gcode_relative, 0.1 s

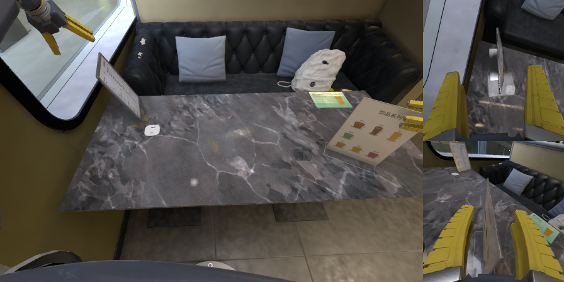R 666 -593 281, 50 83 -26, 86 -50 4, 71. L 775 631 398, 47 4 -88, 46 -86 21, 110. Camera 96 10 729, 63 8 -77, 13 -99 0

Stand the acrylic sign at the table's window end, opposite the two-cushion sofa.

T1 G91 G1 X1.0 Y2.2 Z-4.5 A0.1 B-0.1 C0.1 S32.3
